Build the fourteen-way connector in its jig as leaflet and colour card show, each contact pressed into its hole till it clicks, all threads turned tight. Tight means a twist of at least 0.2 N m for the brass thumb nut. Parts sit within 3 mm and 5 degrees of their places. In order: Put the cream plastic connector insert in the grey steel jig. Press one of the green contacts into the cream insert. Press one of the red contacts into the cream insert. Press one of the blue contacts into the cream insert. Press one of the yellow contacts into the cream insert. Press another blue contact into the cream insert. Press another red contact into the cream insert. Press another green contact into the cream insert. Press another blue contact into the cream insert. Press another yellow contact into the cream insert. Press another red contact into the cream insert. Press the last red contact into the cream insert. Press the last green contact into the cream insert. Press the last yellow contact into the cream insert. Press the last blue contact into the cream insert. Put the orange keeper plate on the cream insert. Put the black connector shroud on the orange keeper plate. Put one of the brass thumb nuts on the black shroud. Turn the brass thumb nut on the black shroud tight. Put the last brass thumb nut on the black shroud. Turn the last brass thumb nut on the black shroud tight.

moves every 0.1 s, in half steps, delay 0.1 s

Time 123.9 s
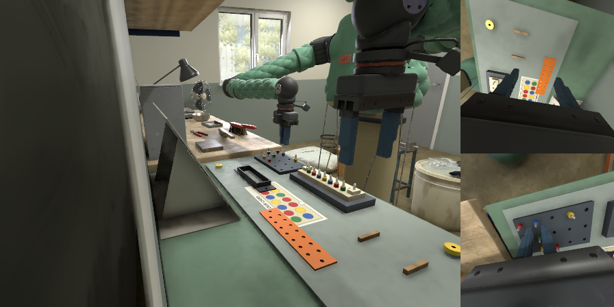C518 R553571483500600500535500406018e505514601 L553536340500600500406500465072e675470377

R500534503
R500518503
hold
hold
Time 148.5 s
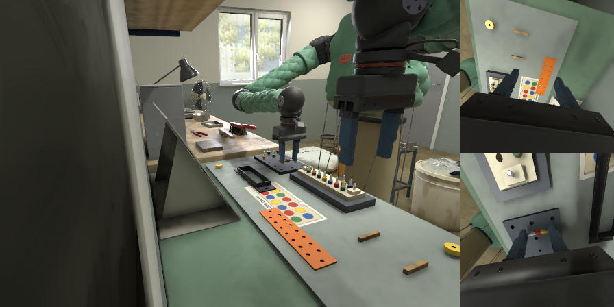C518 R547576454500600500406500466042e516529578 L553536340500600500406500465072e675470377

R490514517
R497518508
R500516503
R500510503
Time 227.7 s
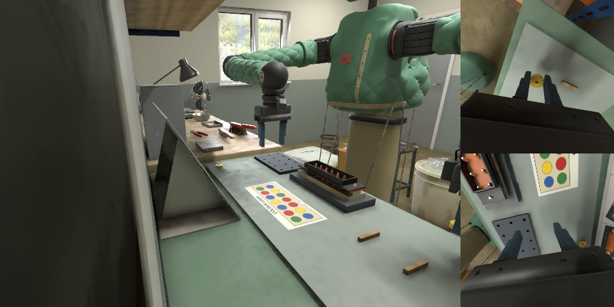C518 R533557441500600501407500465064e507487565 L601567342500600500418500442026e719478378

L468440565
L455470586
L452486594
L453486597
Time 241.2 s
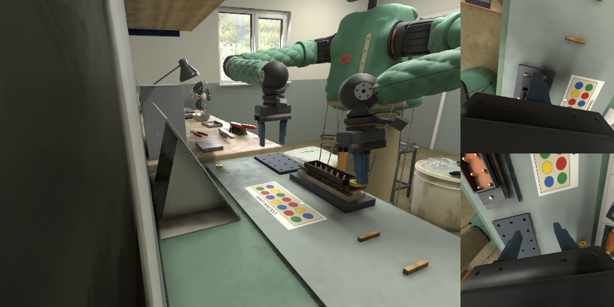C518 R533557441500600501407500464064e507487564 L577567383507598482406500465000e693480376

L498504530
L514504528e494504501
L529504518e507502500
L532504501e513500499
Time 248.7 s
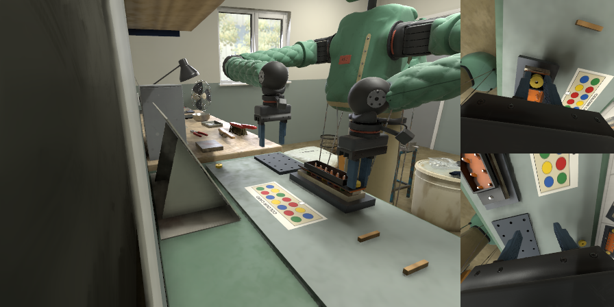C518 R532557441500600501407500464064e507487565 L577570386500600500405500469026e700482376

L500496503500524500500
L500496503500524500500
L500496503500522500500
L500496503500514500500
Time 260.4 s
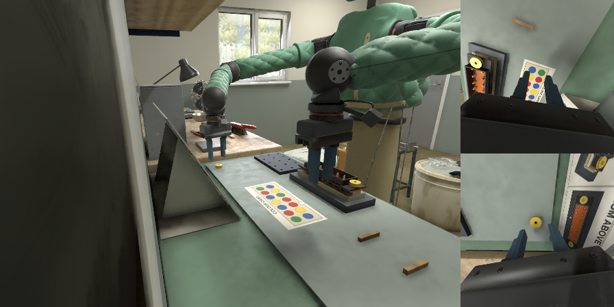C518 R485574464500600500418500443044e501492588 L546556366500600500411500455031e672480378

hold
R500496503
hold
hold
R503508502
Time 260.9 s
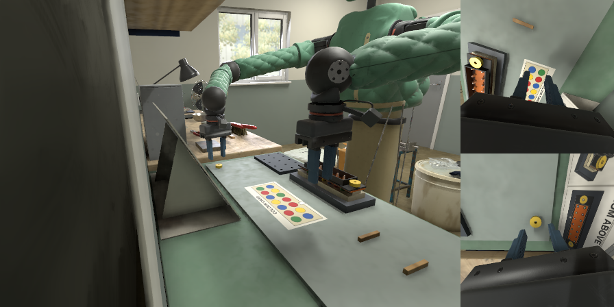C518 R484574464500600500418500443044e501492588 L546557367500600500411500455031e672480378

R504522501
R504530501
R503530500
R502526501
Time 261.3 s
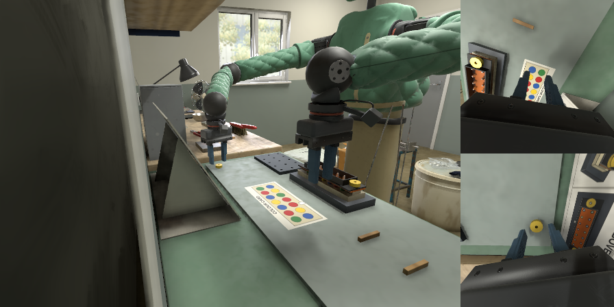C518 R485581464500600500418500443044e502496587 L546557366500600500411500455031e672480378

R502518504
R502508504
hold
hold
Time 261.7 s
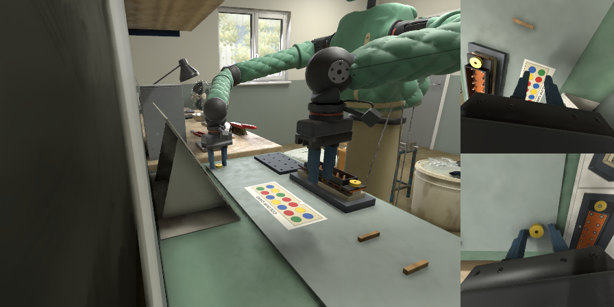C518 R485584464500600500418500443044e502497587 L546556367500600500411500455031e672480378

R500496503500500500460
R500496503500500500460
R500498503500500500460
R500498503500500500461
hold
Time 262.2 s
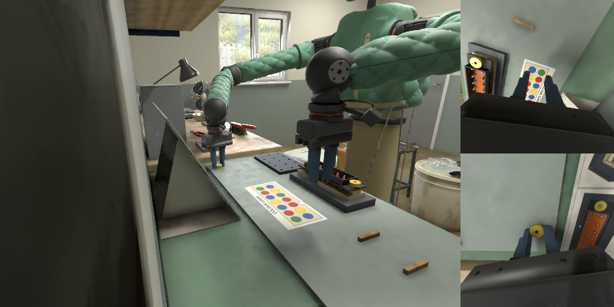C518 R485584464500600500418500443024e502497587 L546557367500600500411500455031e672480378

hold
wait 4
R500480503
R500460503
R500432503
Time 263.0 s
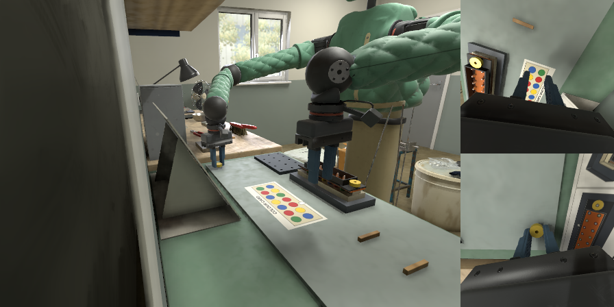C518 R485581464500600500418500443024e502497587 L546557366500600500411500455031e672480378

R506414502
R525408493
R550420482
R574448469
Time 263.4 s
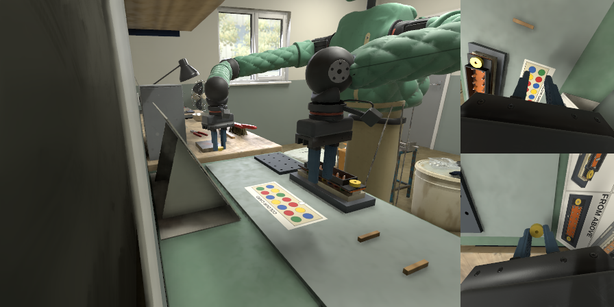C518 R491562462500600500418500443024e500487587 L546556367500600500411500455031e672480378

R594476462e512496442
R601490459
R605488457
R602490460
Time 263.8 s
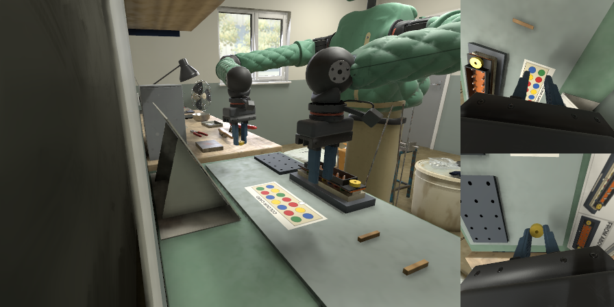C518 R509559453500600500418500443024e502485581 L546557366500600500411500455031e672479378

R604488459
R601490459
R601490459
R604490459
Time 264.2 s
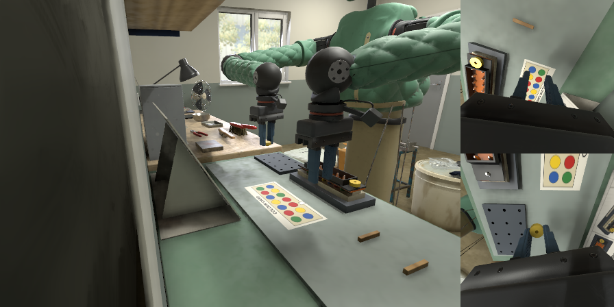C518 R534557443500600500418500443024e507486566 L546557367500600500411500455031e671479378

R604490459
R596492463
R586494466
R558506478
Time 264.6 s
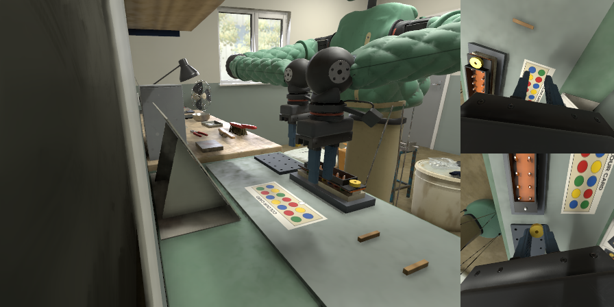C518 R555556433500600500418500443024e513487552 L546557366500600500411500455031e671479378

R534518490
R514514498 L499496504
hold
hold
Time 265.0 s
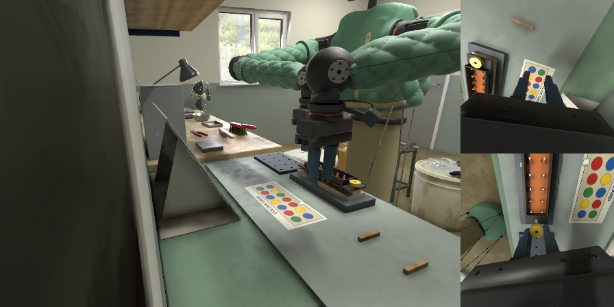C518 R559559431500600500418500443024e515489549 L546557367500600500411500455031e671479378

hold
hold
R503512502
R502526504
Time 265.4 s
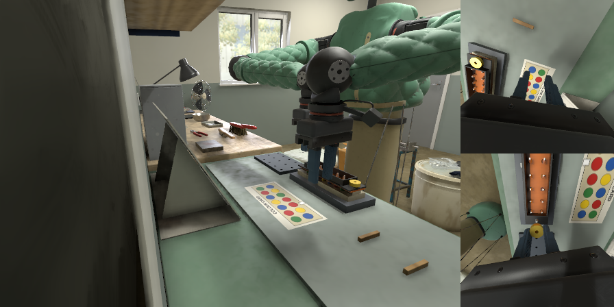C518 R560560431500600500418500443024e515490549 L546557366500600500411500455031e671479378

R504534505
R502532504
R502522504
R502514504
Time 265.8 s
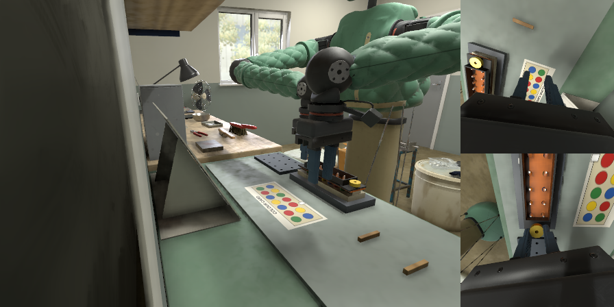C518 R560567432500600500418501443024e515493549 L546557367500600500411500455031e671479378

R502508504
R502506504
hold
hold
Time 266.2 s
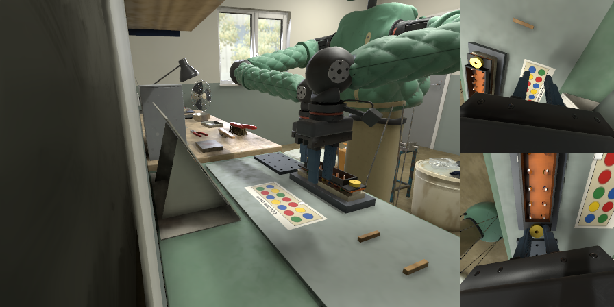C518 R560569432500600500418500443024e516494549 L546557367500600500411500455031e671479378

R503498502
hold
R503498502499502502500
R503498502499512502500
R503498502500524500500
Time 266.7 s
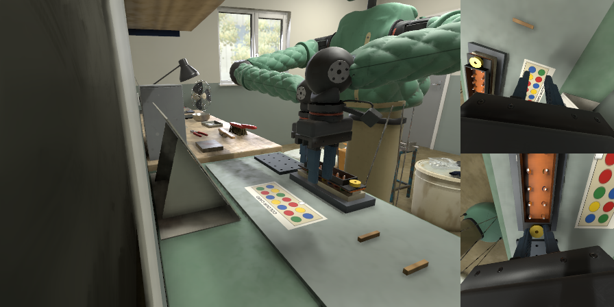C518 R560569432500600500417500445024e516495549 L546557367500600500411500455031e671479378

R503498502500532500500
R505498504500534500500
R505498504500532500500
R505498504500532500500
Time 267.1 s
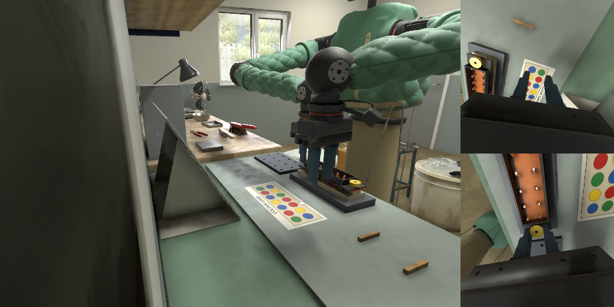C518 R560569432500600500406500465024e516496550 L546557367500600500411500455031e671479378

R505498504500532500500
R503500502500530500510
R503500502500520500507
hold
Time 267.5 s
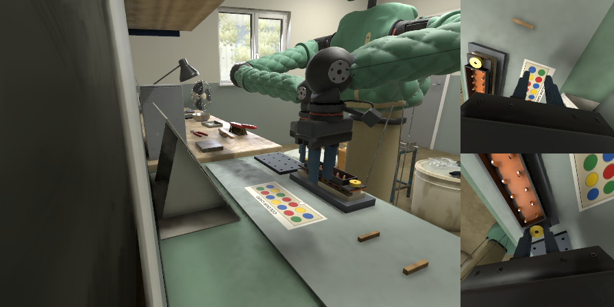C518 R560569432500600500401500487024e516497550 L546557367500600500411500455031e671479378

hold
R500494503
R500486503
R502478504502498501500
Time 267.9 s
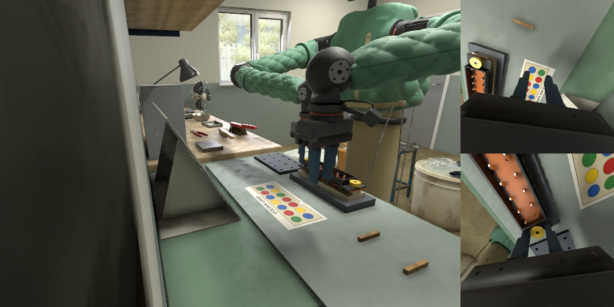C518 R560569432500600500401500488031e516497550 L546557366500600500411500455031e671479378

R501474506510486503500
R499476509521474505500
R497484508524470508500
R496492509523472506469
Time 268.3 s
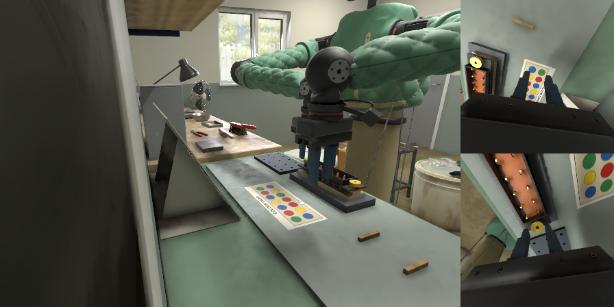C518 R560565433497599510403499475031e518491544 L546556367500600500411500455031e671479378

R497494508515482503500
hold
hold
R499498504500500500500
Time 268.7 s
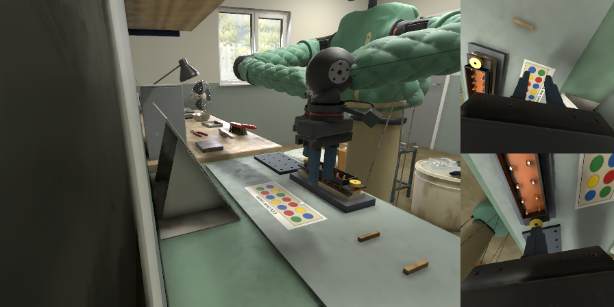C518 R560565433493598519406500465000e520489541 L546557366500600500411500455031e671479378

R500504503
R502508501
R502508501
R500506503
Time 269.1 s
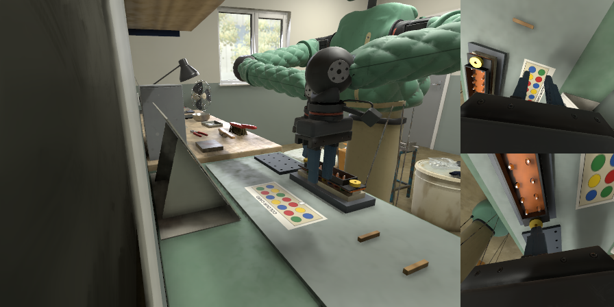C518 R560566433493598519406500465000e520490541 L546557367500600500411500455031e671479378

R494502508
R489504515
R500504520
R514504518
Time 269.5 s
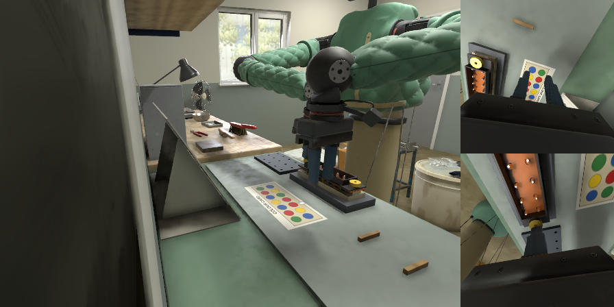C518 R559566434493598518406500465000e519490542 L546557366500600500411500455031e671479378

R522504504
R521504488
R506504477
R490504476
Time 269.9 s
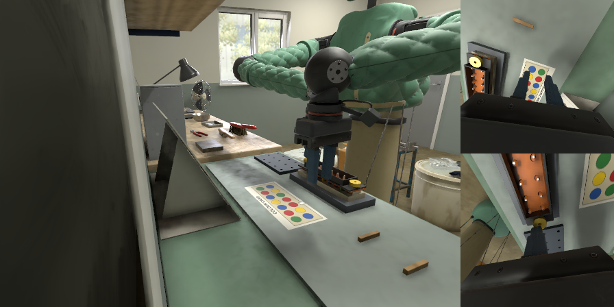C518 R562566434493598519406500465000e521491539 L545556367500600500411500455031e671479378

R477504488
R471504506
R478504524
R493504534
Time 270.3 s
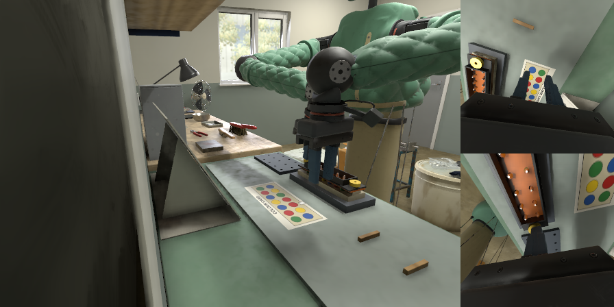C518 R558566432493598519406500465000e520490541 L546557366500600500411500455031e671480378

R513504529
R527504517
R530504499
R524504483
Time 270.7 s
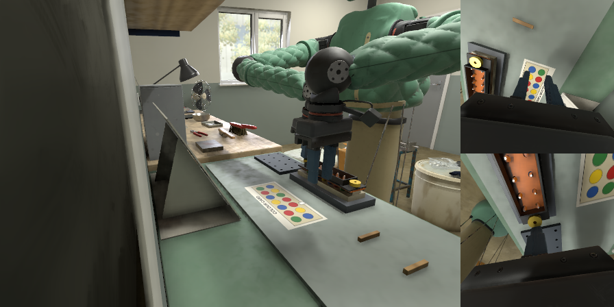C518 R560566436493598518406500465000e519491542 L546556367500600500411500455031e671479378

R508504476
R489504477
R474504491
R470504508
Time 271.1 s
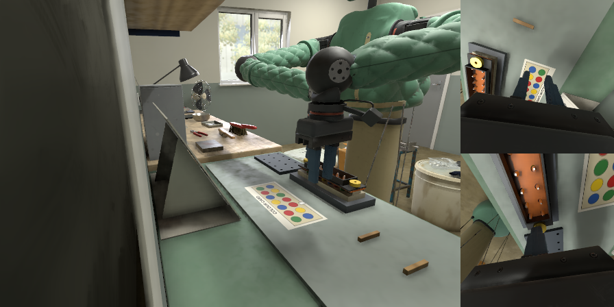C518 R561566431493598519406500465000e521491539 L546556367500600500411500455031e671480378

R478504524
R494504533
R513504529
R528504520
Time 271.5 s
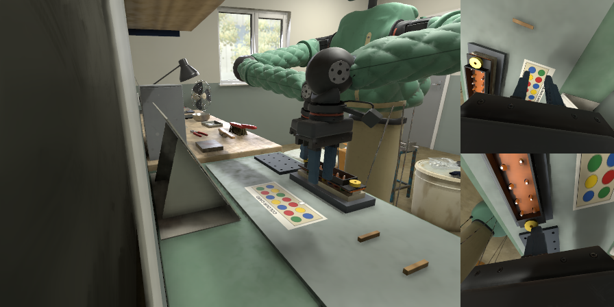C518 R558567435493598518406500465000e519490543 L546557366500600500411500455031e671479378

R530504499
R523504482
R506504475
R488504476
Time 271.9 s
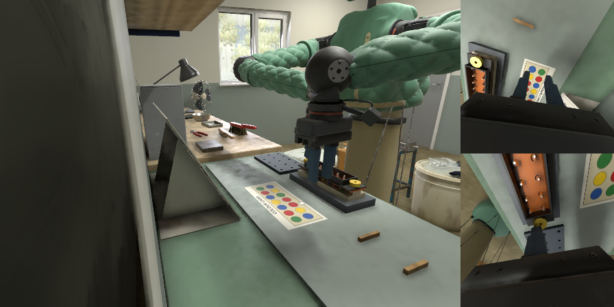C518 R562567433493598519406500465000e521491539 L546556367500600500411500455031e671480378

R476504492
R471504509
R478504524
R493504534
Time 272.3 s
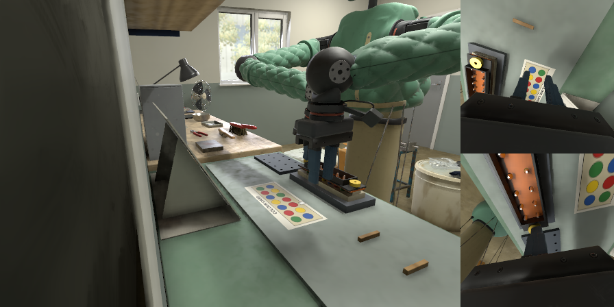C518 R558567432493598519406500465000e520490541 L546557366500600500411500455031e671480378

R512504531
R526504519
R530504499
R524504483
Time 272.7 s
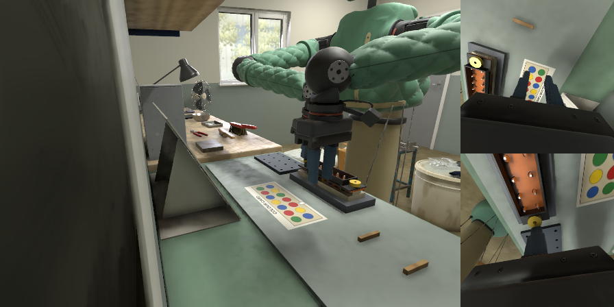C518 R560567436493598518406500465000e519491542 L546556367500600500411500455031e671479378

R508504476
R489504477
R474504491
R470504508
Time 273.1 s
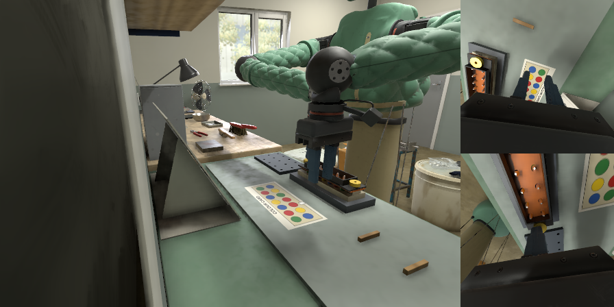C518 R561567431493598519406500465000e521491539 L546556367500600500411500455031e671480378

R478504524
R494504533
R511504530
R526504519
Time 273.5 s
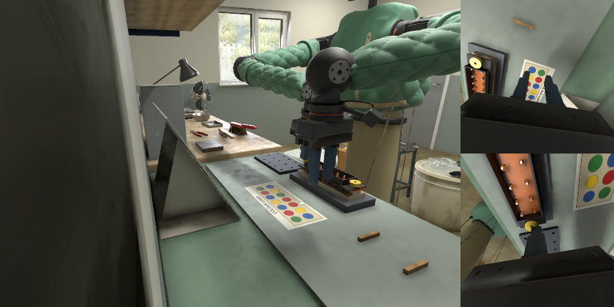C518 R558567434493598518406500465000e519490543 L546557366500600500411500455031e671479378

R529504501
R526504484
R506504477
R489504477
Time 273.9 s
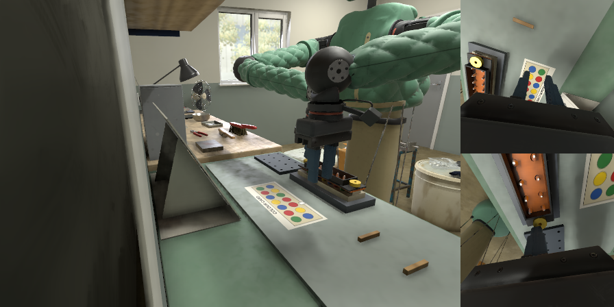C518 R562567434493598518406500465000e520491540 L546556367500600500411500455031e671479378

R477504494
R474504508
R481504513
hold
